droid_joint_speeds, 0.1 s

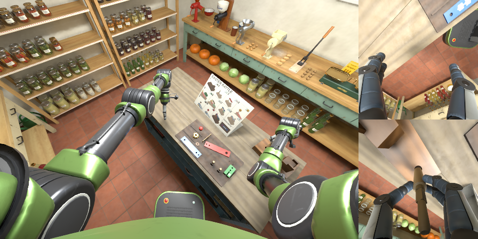R joints 38 22 70 -30 -68 -126, 498 -608 154, 0 3 -100, -5 100 2, 16, tips 0 -16 144, 12 17 146, -12 17 146. L joints -8 61 13 6 -114 9, 671 124 233, 0 0 -100, -100 0 0, 126, tips 0 75 145, 12 -74 147, -12 -74 147. Torso joints 816. Base. Camera 106 2 988, 54 3 -84, 6 -100 0

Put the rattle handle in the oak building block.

[0.01, -0.01, -0.06, -0.01, 0.07, 0.03, 0.99, 0.000, 0.000, 0.000, 0.000, 0.000, 0.000, 0.000, 0.000, 0.000, 0.00, 0.00, 0.00, 0.00, 0.00, 0.00, 0.00, 0.000, 0.000, 0.000, 0.000, 0.000, 0.000, 0.000, 0.000, 0.000, 0.000, 0.000, 0.000, 0.00]
